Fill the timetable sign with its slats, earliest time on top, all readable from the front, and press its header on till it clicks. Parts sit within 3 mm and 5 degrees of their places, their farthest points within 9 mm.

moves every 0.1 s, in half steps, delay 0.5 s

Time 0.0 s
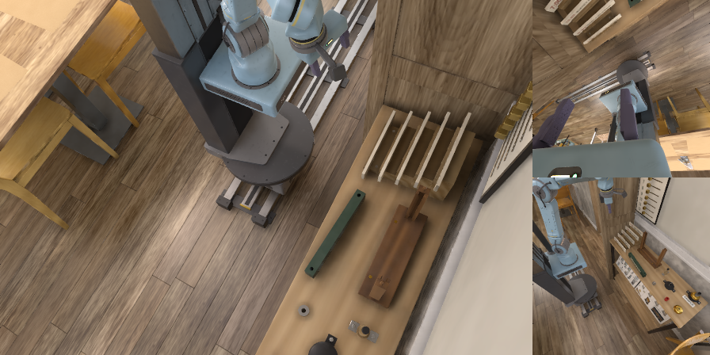C566 R501690385513599500427509432072e460660457

hold
B500495500
B500483500
B500467500
B500455500
B500451500
B500453500
B500463500
B500477500
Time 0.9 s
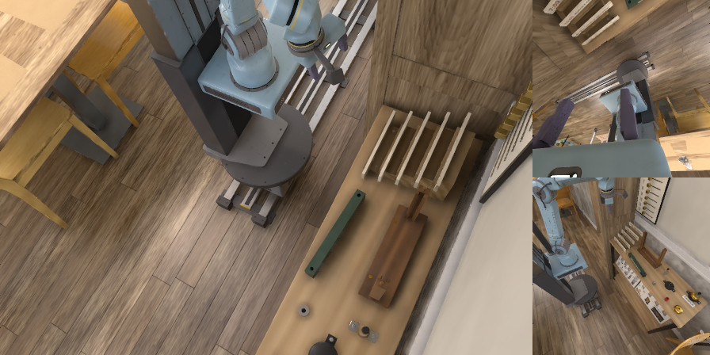C566 R499690381513599499427509432072e458660454

hold
hold
hold
hold
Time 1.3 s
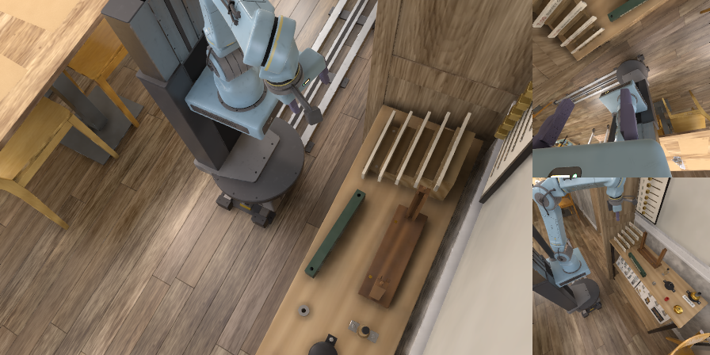C566 R489690363513599500427510432072e449660436

hold
hold
R500498500
R500488500e500488500
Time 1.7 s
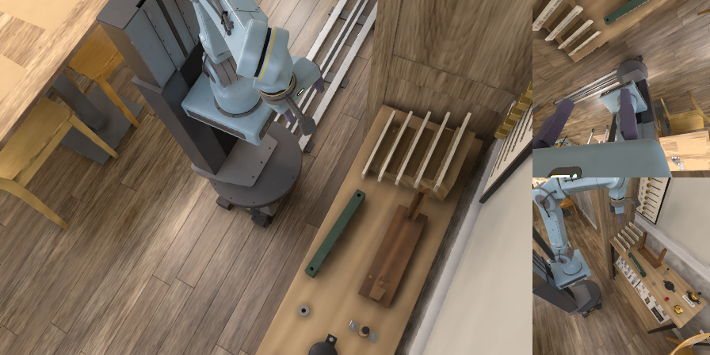C566 R488690360513599500427509432072e446660431

R500472500e500472500
R500458500e500460500
R500450500e500458498
R500452500e500458498
R500454500e500458498
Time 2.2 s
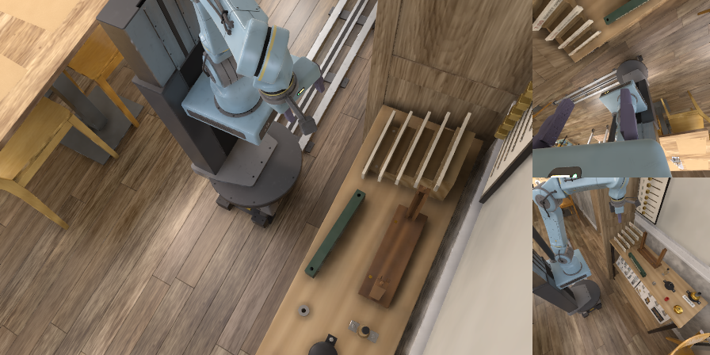C566 R488689360513599500427509432072e446660431

R500458500e500460500
R500460500e500460500
R500462500e500460500
R500462500e500460500
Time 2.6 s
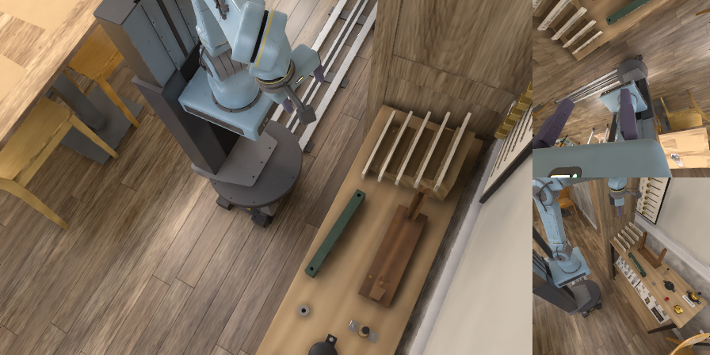C566 R488679360513599500427509432072e446653431

R500468500e500460502
R500482500e499468504
hold
R500500500
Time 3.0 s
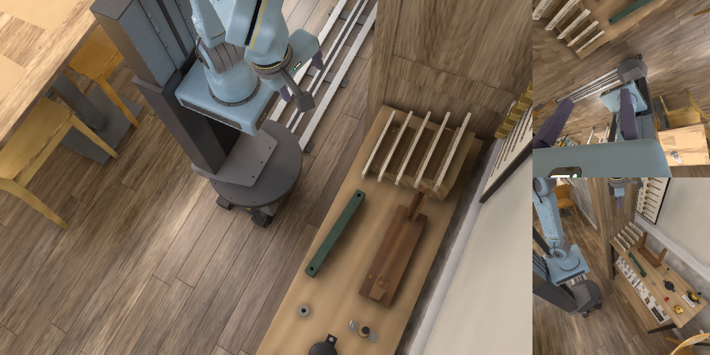C566 R488670360513599500427509432072e446644431

hold
hold
R502502500500498500500
R510516502498490501500
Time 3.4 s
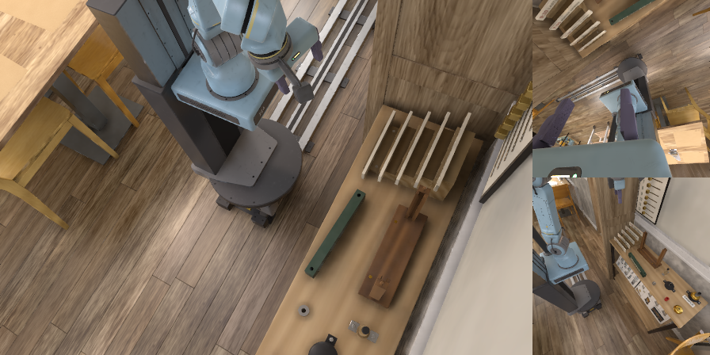C566 R488665360513599500427509432072e446635431

R521532505493480503500
R535548510491470504500
R542562514488462506500
R548574515488454507500
R550580514488452507500
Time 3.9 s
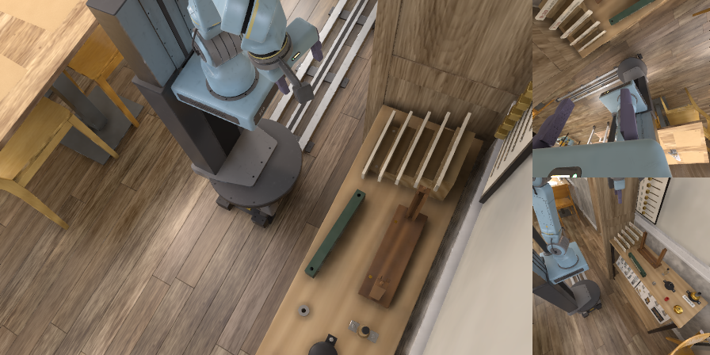C566 R488665360513599500428509432072e446635431

R554582515488450509500
R554580515488450509492
R554580517488450509500
R554582517489450512484
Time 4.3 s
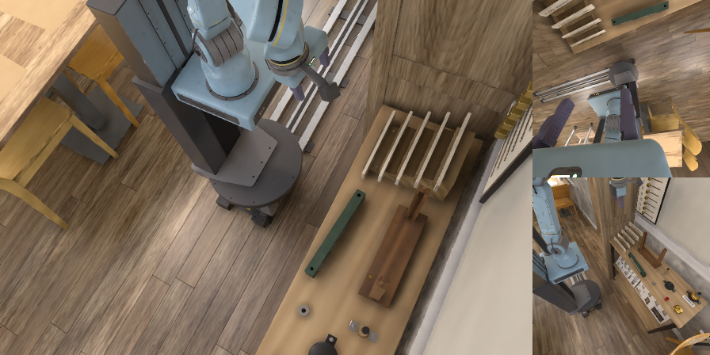C566 R495675362511599496444503417072e446635433

R554580517489450512500
R552580514489450512489
R552578516491452514500
R554580517492452515488
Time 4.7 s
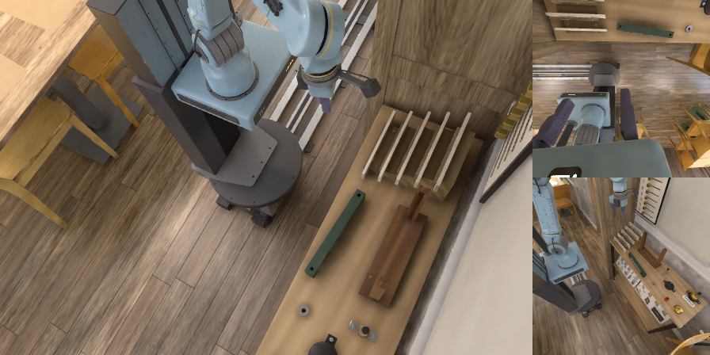C566 R506693365506599490479491403071e450635433

R554582517492450515500
R552580514492450517489
R552580514492452517500e556530470
R552578514492454517490e558534470
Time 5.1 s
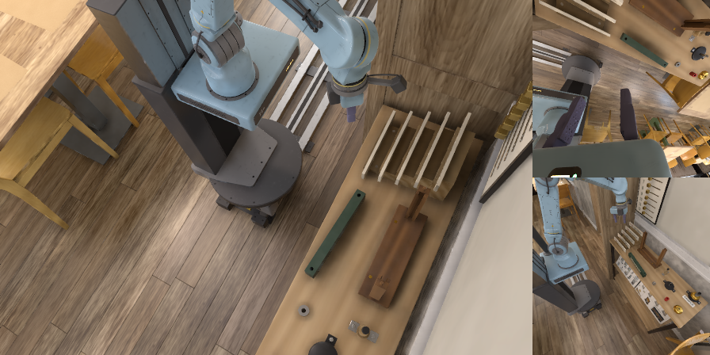C566 R518711369502599483519483403049e457638429

R548574515494456517500
R546568515496460516500
R537556511497466514500
R525540508496476509500
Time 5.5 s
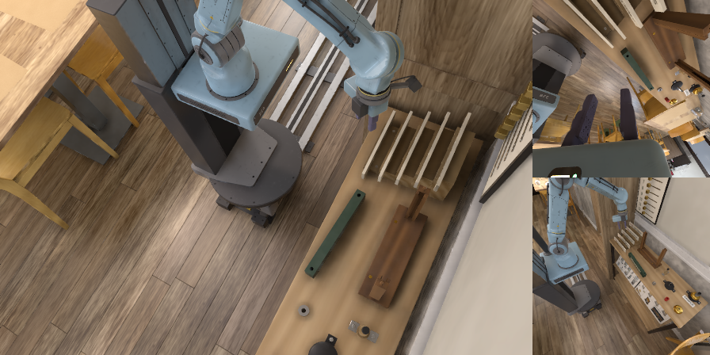C566 R530730372498597477555482419031e469643424

R513518505497488503500
R504506501500496502500
hold
hold
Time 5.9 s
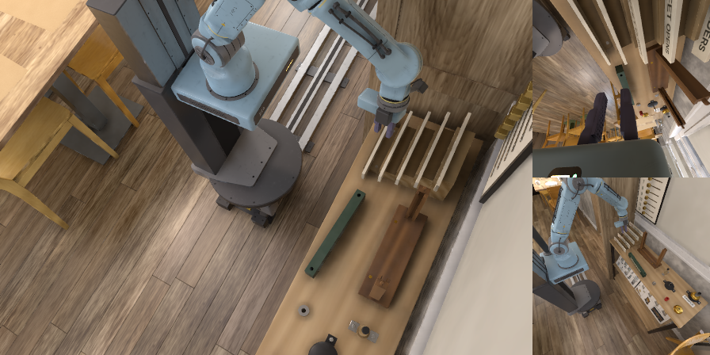C566 R540746375494596472581488443021e482650418

hold
hold
hold
R511506496
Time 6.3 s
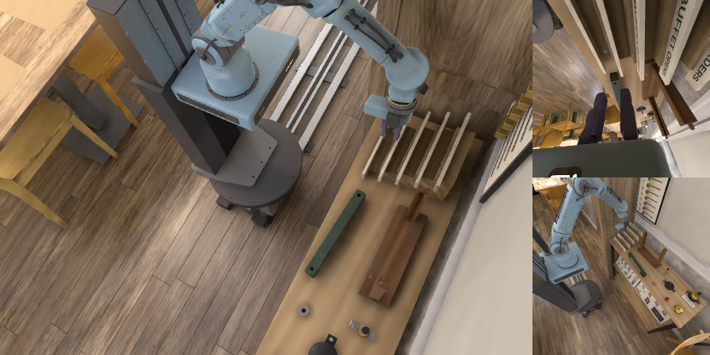C566 R544752376493595469588491453021e487654418

R523514489
R537528482
R545536475500502500500
R545546475
R538552480
R521552488
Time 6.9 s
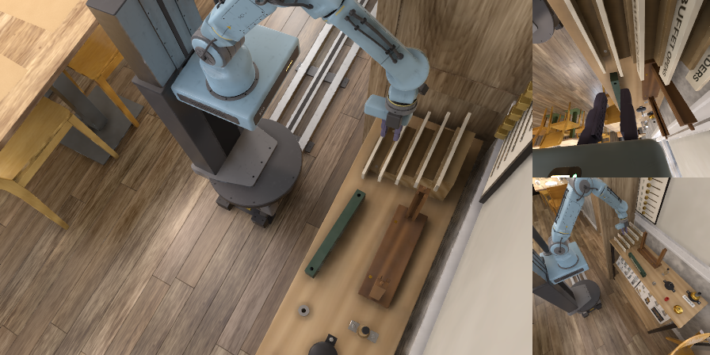C566 R545752376493595469588491453021e488654417

R509552496
R498540501
R490526506
R491510504
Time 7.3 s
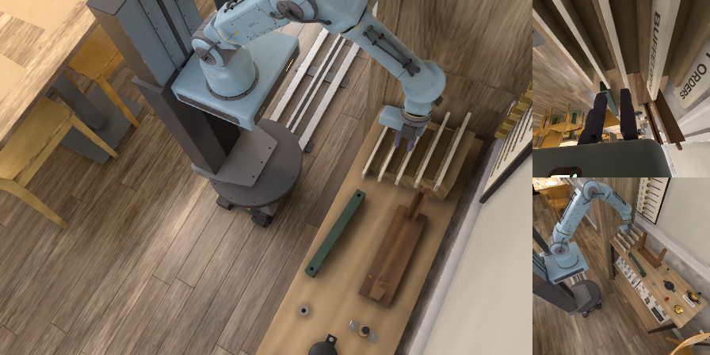C566 R554760371492595470587492452021e496663413

hold
hold
R500498500500500500479
Re496500493
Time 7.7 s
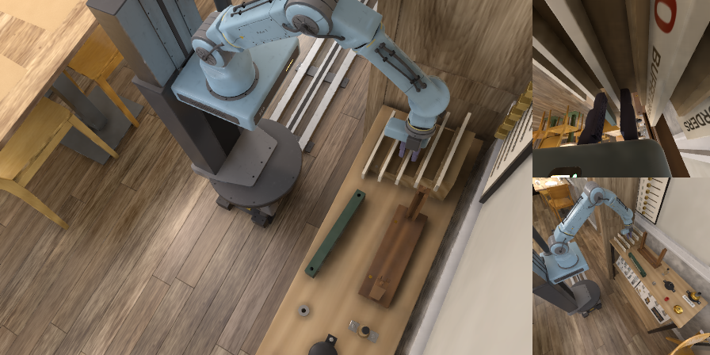C566 R556771370492595470587492452021e502670411

R500500500
hold
hold
hold
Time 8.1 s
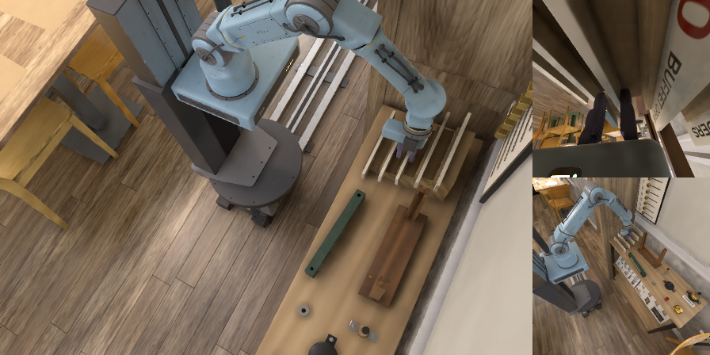C566 R555772370493595469587491452021e502669411

hold
hold
hold
hold
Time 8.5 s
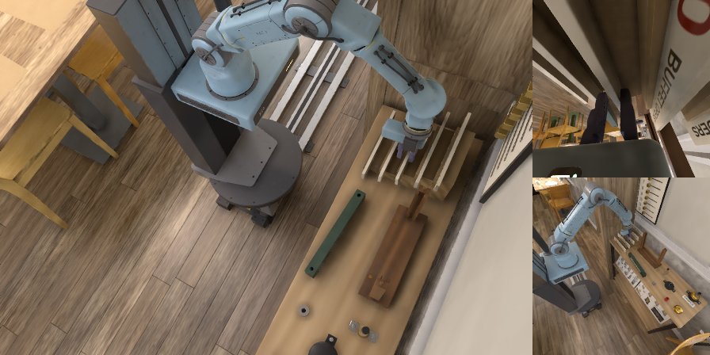C566 R555772370493595469587491452014e502670410

R500484500
R499470496
R494464482502500500500
R486466464
R477460441502500500500
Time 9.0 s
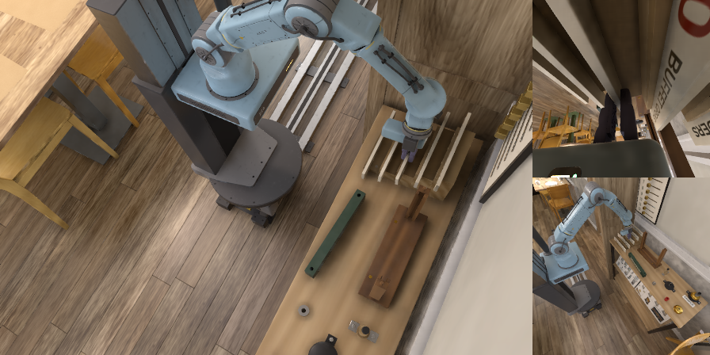C566 R555772370492595469587491452007e502670410

R470454427504500501500
R466452418506500501500
R467452414504500501500
R466450416504500501500
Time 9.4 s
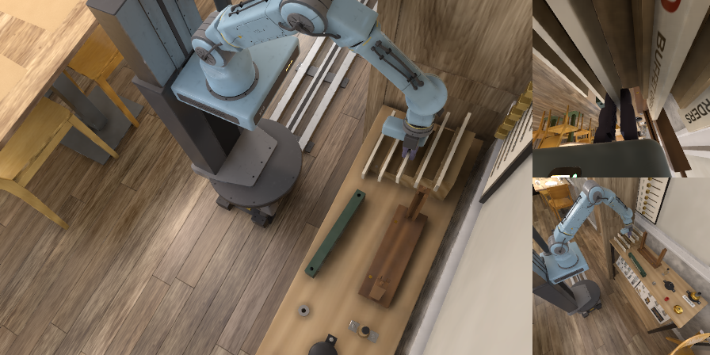C566 R555767369492595470587492452007e499667410

R467450414503500503500
R467450412503500503500e473512457
R467450414504500501500
R465450414504500501500
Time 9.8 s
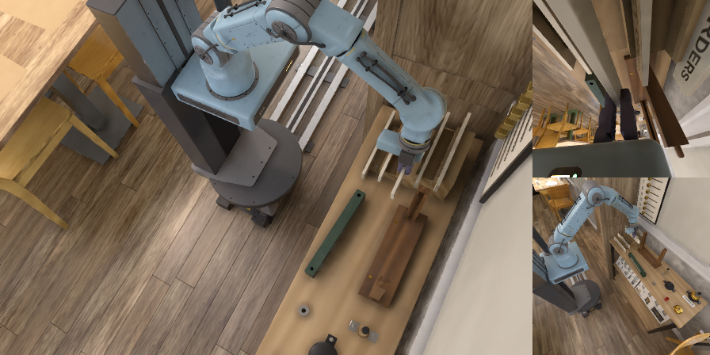C566 R548757354492596473587494452007e492665403

R466450416504500501500
R469456423504500501500
R473460432504500501500
R481472450
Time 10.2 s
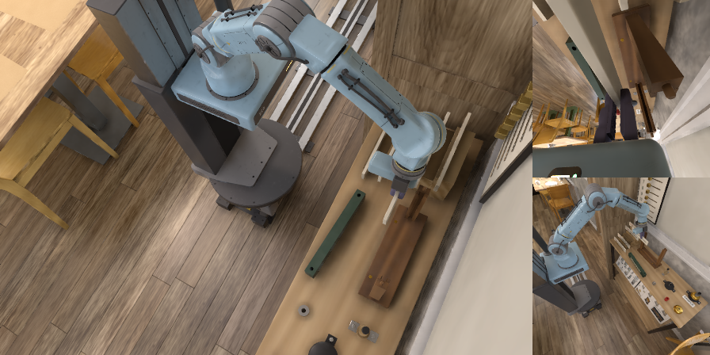C566 R541746335490597476588497452007e486667395

R487482466
R493490484
hold
hold
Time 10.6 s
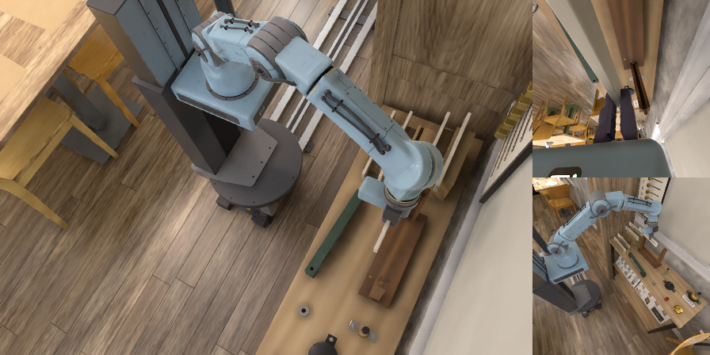C566 R533735317490597479587499452007e483672386

hold
hold
hold
R502500500
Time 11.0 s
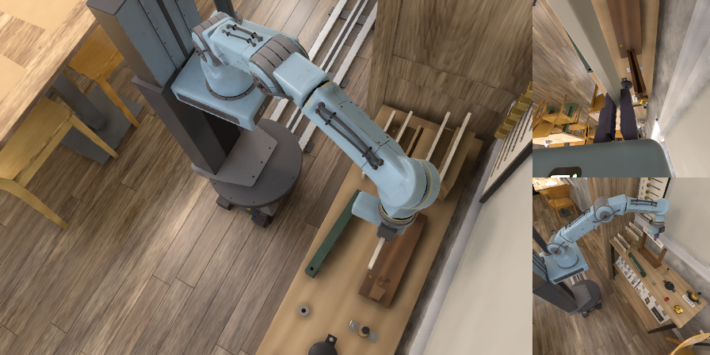C566 R530731309489597480588500452007e484677382

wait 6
R509500496
R519500490502500500500
R528504484
R529506480
R524514485
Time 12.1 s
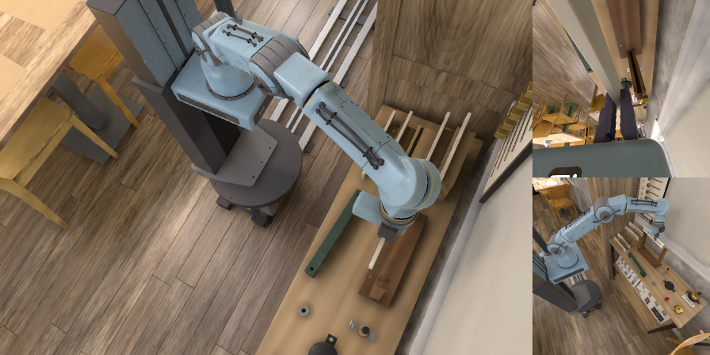C566 R531731309489597480588500452007e484677382

R516522491
R507524496
R500524498
R497520497
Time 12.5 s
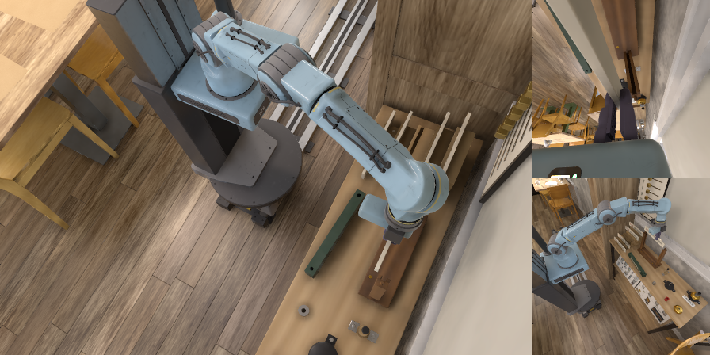C566 R534731307489598481588500452007e488684380

R496514493498500501500
R497516495493500504500
R500522500488500507500
R501532502490500506500
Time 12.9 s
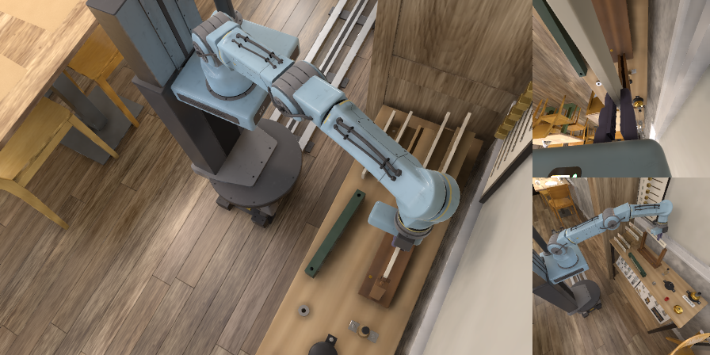C566 R538735305489598481588500452007e492693378

R501546502
R501566502
R501582502
R502588500e497526485
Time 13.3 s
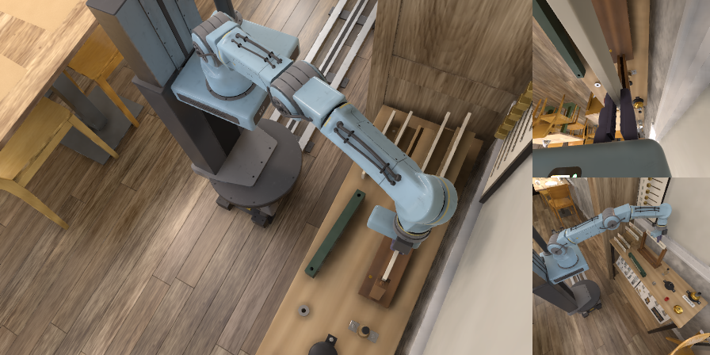C566 R538739304487597478588501452007e492692378

R502592500
R500588500
R502582500
R500570500
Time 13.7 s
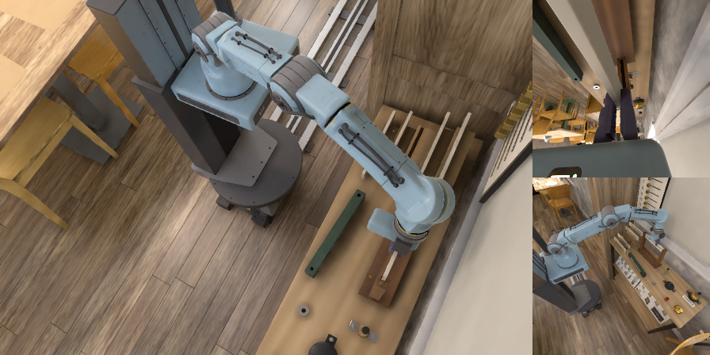C566 R538749304485595474588501452007e492691379

R500554500
R502536500
R502526500500500500512
R504512499
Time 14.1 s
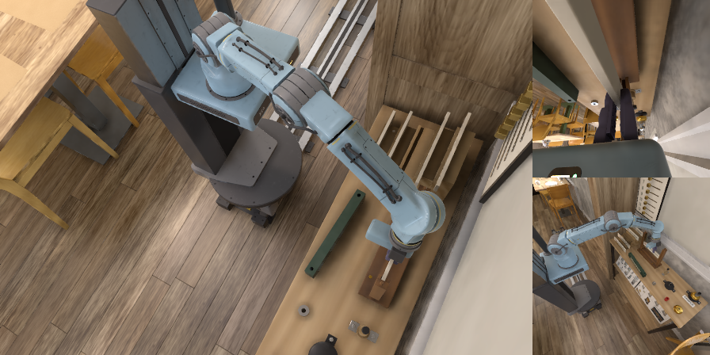C566 R538769305485595474588501452007e493697376

hold
R500498498
R500498498
hold
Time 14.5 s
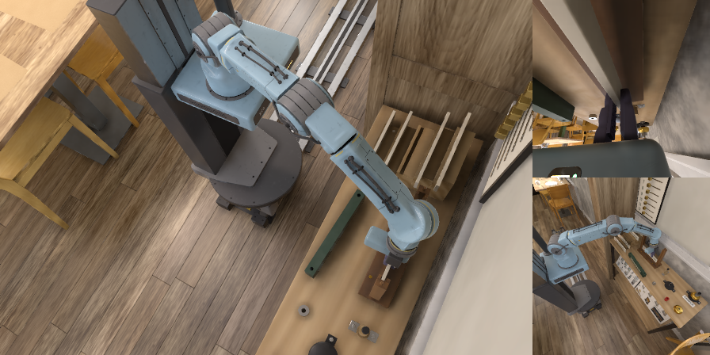C566 R538782305485595474588501452007e494703374

hold
R500484500
R502464500
R502440500
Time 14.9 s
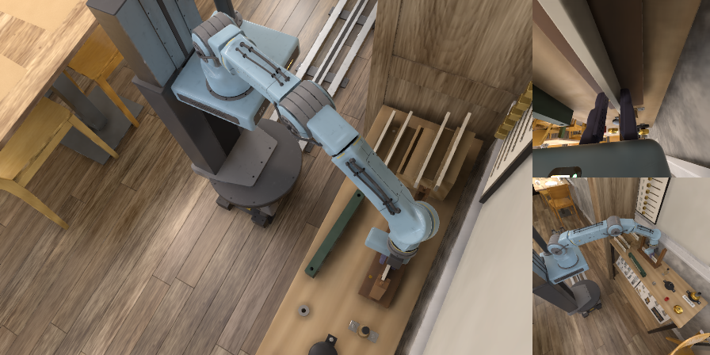C566 R538783304485595474588501452019e495705374

R500422500
R500406500
R500398500
R500394500
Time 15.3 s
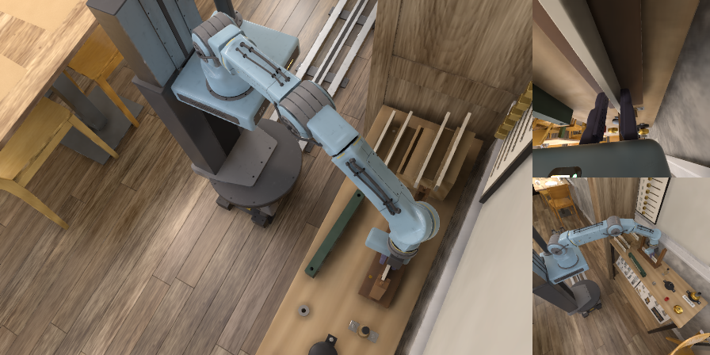C566 R539782304485595474588501452019e494704374

R501396502
R507404514498500500500
R514420528496500501500
R526440547494500501500e502454533
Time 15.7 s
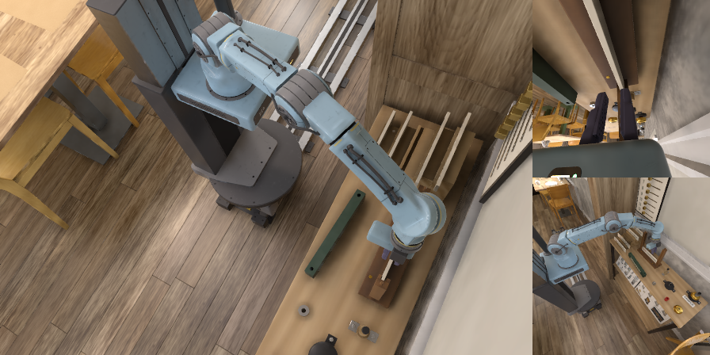C566 R539766304485595474588501452019e493697377

R538468564494500501500e505450542
R545494578491500502500e511450552
R548510585489500502500
R549518589492500500500
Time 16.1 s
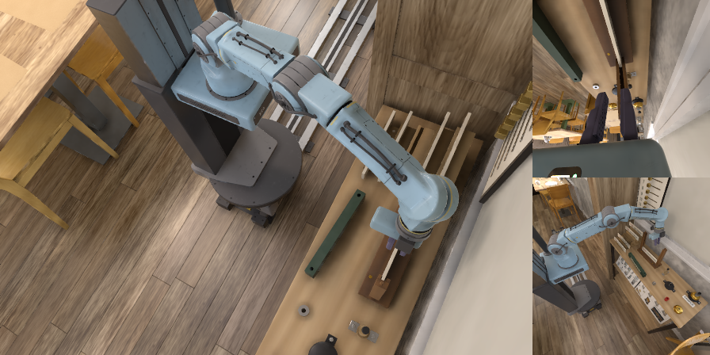C566 R539743305485595474588500452019e493690380

R549520589492502500500
R551520590490502500500
R549518587490500500500
R543518578492500500500
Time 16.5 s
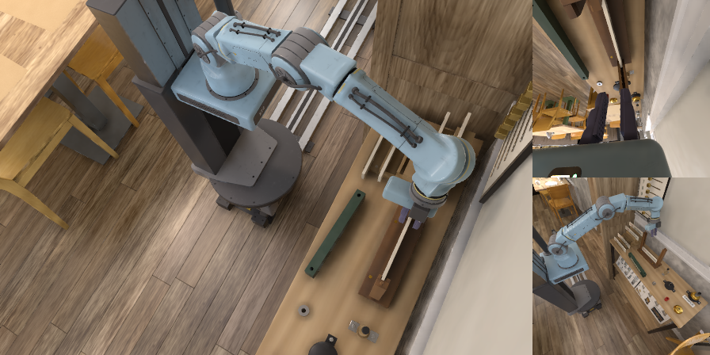C566 R547735318485594469588498452019e495679389

R538516566494500501500
R529512550496500501500
R519506533496500501500
R509504516
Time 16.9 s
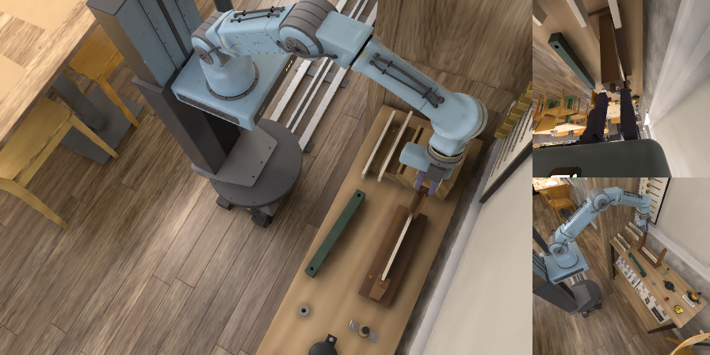C566 R558739338484591462587495451019e500673402

hold
hold
hold
hold
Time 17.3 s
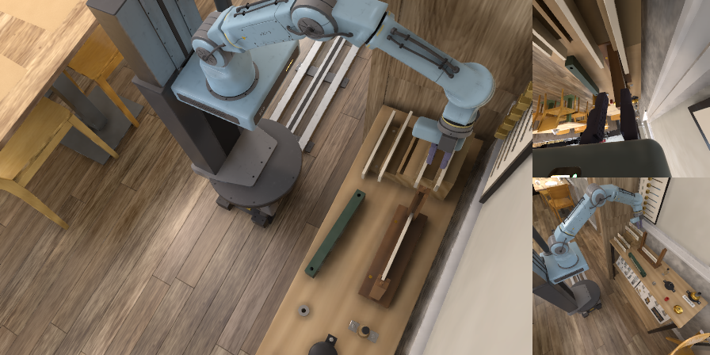C566 R566742353484589457587492452019e505672411

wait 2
R510506500
R522514501
R531532501
R529544501e524540487
R520550501
